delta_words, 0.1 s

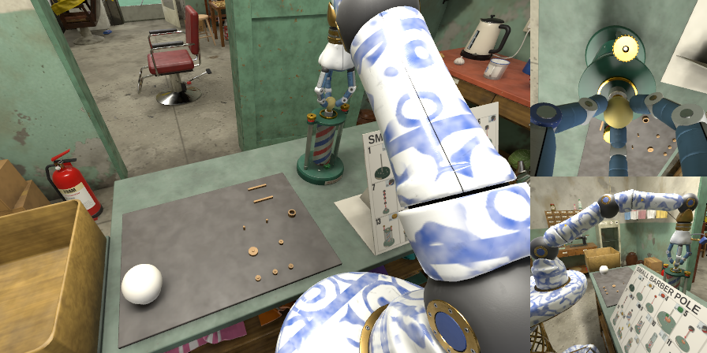R 177 335 694, -1 100 -5, 11 -5 -99, 26, tips 0 -21 146, 18 11 146, -19 10 146. Base. Camera 589, -1 66 75, 100 1 0

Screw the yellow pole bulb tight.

R away 1 ccw 1 close 1t500499500i501500500m499500500 B500500500
